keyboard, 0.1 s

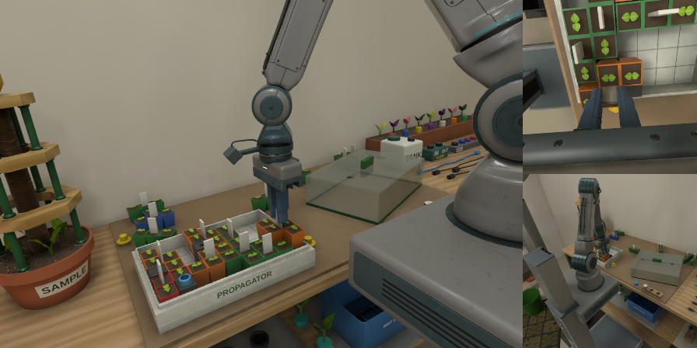R 14 308 608, 0 100 1, -49 -1 87, 17. Camera 1206, -2 34 94, 100 7 0

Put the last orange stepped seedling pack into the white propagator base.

> f7 x2
